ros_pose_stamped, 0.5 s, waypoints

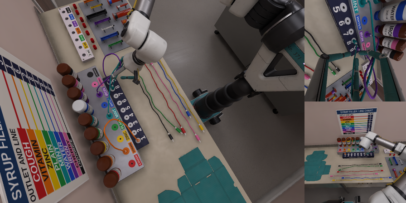R 585 -346 140, 42 -30 -85, 52 -69 50, 24, tips 0 -23 200, 22 7 199, -5 8 197. Base. Camera 624 -17 784, -18 -20 -96, -88 48 7
pose: {position: {x: 0.5854, y: -0.3465, z: 0.1404}, orientation: {x: 0.906, y: 0.325, z: 0.154, w: 0.223}}
gripper: {position: 0.0236}
thumb: {thumb_x: 0.0000, thumb_y: -0.0225, thumb_z: 0.1999}
index: {index_x: 0.0216, index_y: 0.0072, index_z: 0.1993}
middle: {middle_x: -0.0048, middle_y: 0.0081, middle_z: 0.1975}
base: {forward: 0.0000, left: 0.0000, turn_left: 0.000}

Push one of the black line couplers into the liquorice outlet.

pose: {position: {x: 0.5117, y: -0.4174, z: 0.0981}, orientation: {x: 0.914, y: -0.247, z: 0.132, w: 0.295}}
gripper: {position: 0.0386}
thumb: {thumb_x: 0.0000, thumb_y: -0.0226, thumb_z: 0.1998}
index: {index_x: 0.0167, index_y: 0.0163, index_z: 0.1995}
middle: {middle_x: -0.0259, middle_y: 0.0132, middle_z: 0.1994}
base: {forward: 0.0003, left: -0.0005, turn_left: -0.002}
